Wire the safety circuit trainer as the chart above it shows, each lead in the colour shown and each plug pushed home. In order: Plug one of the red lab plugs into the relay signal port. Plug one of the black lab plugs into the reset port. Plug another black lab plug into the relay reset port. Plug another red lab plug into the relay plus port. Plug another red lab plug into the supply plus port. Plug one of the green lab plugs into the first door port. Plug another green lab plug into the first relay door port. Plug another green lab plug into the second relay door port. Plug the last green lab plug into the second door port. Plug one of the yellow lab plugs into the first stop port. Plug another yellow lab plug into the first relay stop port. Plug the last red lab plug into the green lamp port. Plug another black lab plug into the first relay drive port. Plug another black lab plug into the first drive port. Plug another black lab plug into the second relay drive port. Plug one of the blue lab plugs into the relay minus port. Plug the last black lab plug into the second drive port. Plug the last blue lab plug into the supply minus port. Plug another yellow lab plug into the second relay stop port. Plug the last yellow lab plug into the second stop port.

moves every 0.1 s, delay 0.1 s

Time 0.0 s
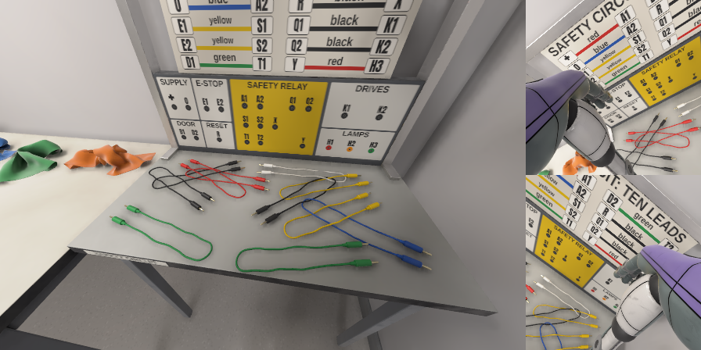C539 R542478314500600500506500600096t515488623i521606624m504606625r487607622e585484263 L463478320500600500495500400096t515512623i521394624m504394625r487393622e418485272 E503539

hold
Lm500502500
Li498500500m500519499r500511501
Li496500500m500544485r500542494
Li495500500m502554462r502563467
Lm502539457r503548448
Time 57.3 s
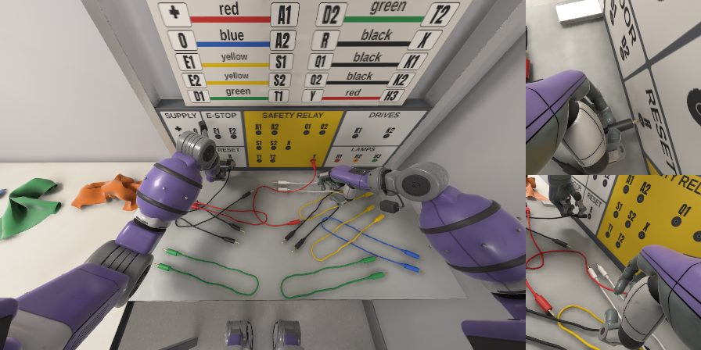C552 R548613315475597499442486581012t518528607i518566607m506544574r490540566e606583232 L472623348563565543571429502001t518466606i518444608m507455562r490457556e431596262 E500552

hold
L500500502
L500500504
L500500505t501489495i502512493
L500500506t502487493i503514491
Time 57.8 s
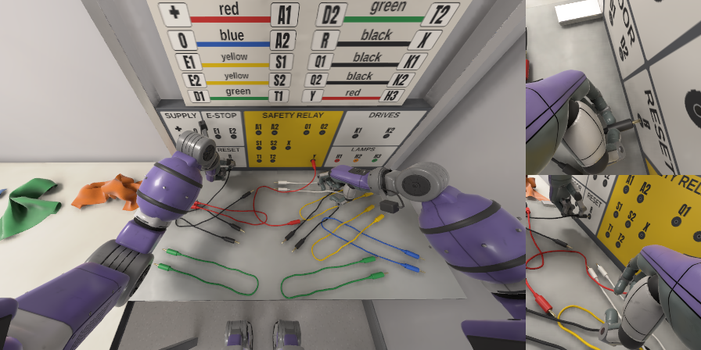C552 R548613315475597499442486581012t518528607i518566607m506544574r490540566e606583232 L472623349563565543571430502001t518466606i519444608m507455562r490457556e432595262 E500552

L500500507t502485492i501516489
L501499507t503483490i501518486
L500499506t504481489i503519486
L500500507t505480488i504520485
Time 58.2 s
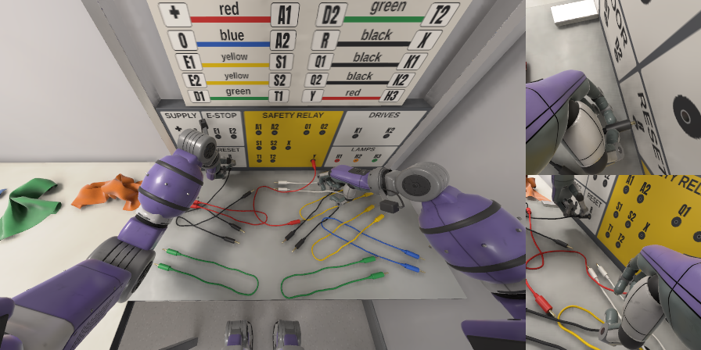C552 R548613316475597499442486581012t518528607i518566607m506544574r490540566e606583232 L472623351563565543571429503001t516466606i519444609m507455562r490457556e432595264 E500552

L500500508
L500500509
L499500508
hold
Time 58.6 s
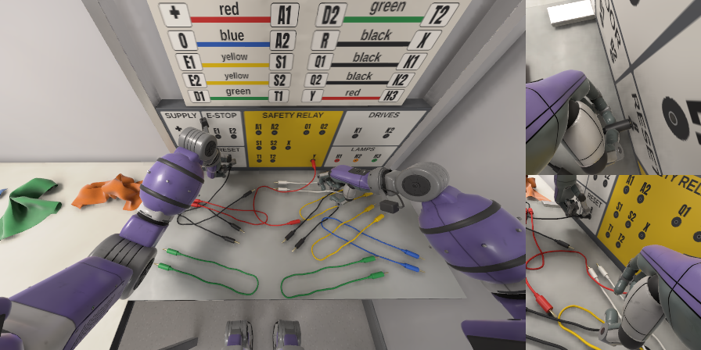C552 R548613316475597499442486581012t518528607i518566607m506544574r490540566e606583232 L472624352563565543571429503001t516465606i518444609m507455562r490457556e433594265 E500552

hold
L499500501t504486493i503514491
R499500500 L499499497t501497498i501504498
R500500500 L497495489t500501500i500499500
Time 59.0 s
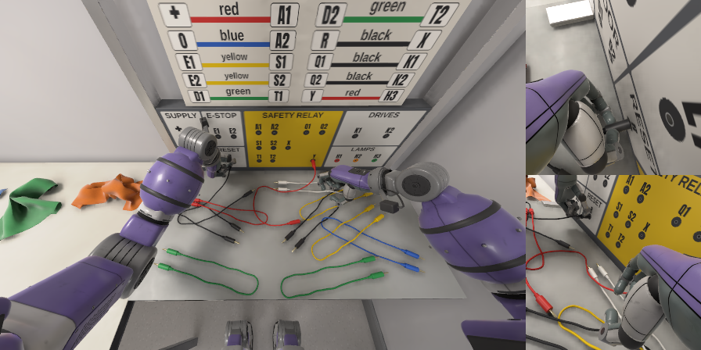C552 R548613315475597499442486581012t518528607i518566607m506544574r490540566e606583232 L472623352563565543571429502001t517465606i519444609m507455562r490457556e433595264 E500552

R503500499500500501500 L494489479499501500500t499502500
R510499499501500504500 L495486468500504498500t499503500i500498499e481505480
R517500500502499506500 L498487461501509496500t500505500i499493499m500501503r500501502e477505474
R525501501502499508500 L504491461501518496500t501506500i499491499m500501507r500501505e477503474
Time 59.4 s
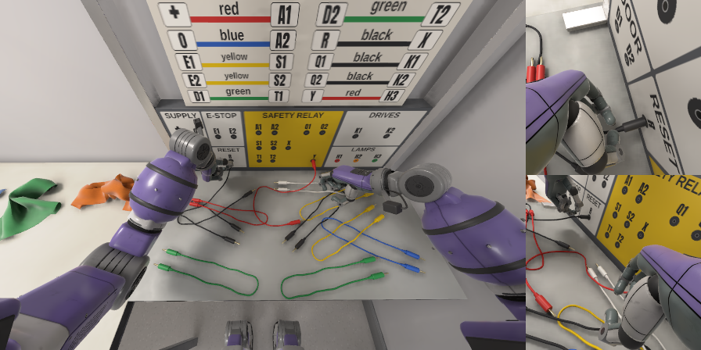C552 R550613315471596500443483580012t518528607i518566607m506544574r490540566e608582229 L470619341566563541570428499005t516468606i519442608m507455563r490457556e426597256 E500552

R532500501501499509500 L509495466502526498500t501503500i499494500m500502507r500501505e479499481
R534500501501498509500 L513500475505528505500m500500506r500501505e482496490
R533501501502498509500 L514503482508527512500m499500505r500501505
R529501500502499508500 L513504489512523517500r500502504
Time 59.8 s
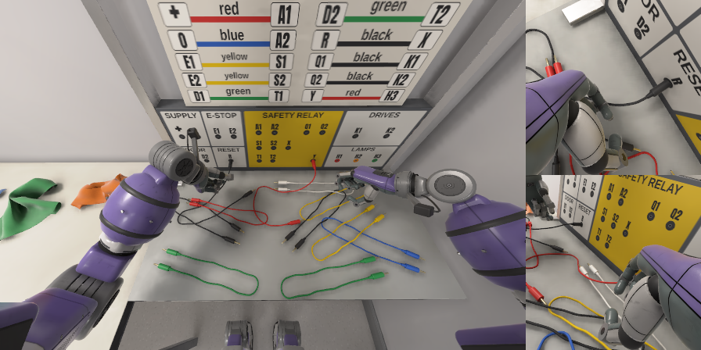C552 R562613316461592501444475579012t518528607i518566607m506544574r490540566e609580226 L474617328575563522566429475012t517472606i517434608m507457570r490458561e420596251 E500552

R525501500501499507500 L511506494515520519500r500501503
R520500500500498505500 L510507496517518519500
R516500501501498504500 L508507497519516519500
R513500501501499504500 L507508498520514518500
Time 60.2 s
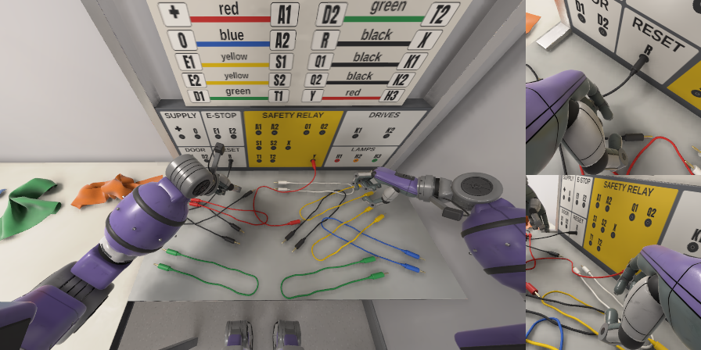C552 R572613316451587502445468577012t518528607i518566607m506544574r490540566e609581225 L478620325561578515569457441012t517472606i517434608m506457574r490460566e416594250 E500552

R512501500500499504500 L506511499521513516500
R510500500500499504500 L505516499517510512500e494500489
R507500500 L504519499512507508500
R504500500500500501500 L502513500507503504500
